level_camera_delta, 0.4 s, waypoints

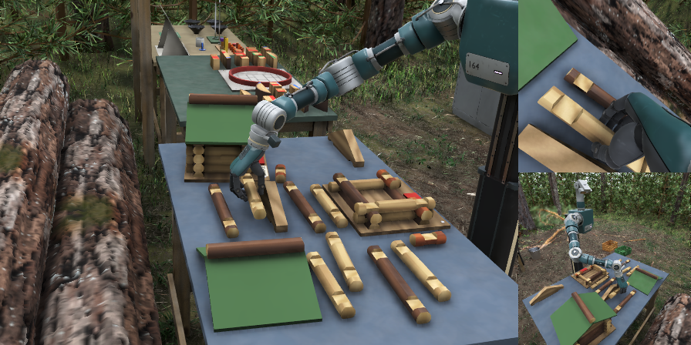R 12 718 1472, 30 95 8, -93 30 -22, 28, tips 16 26 124, 21 69 125, 4 68 125, -13 67 122, -28 66 109. Base. Camera 789, 2 41 91, 100 -4 0

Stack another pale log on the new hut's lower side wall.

R533430516500483500486t500521494i500488497m500493498r501496499l500500500 B499499499
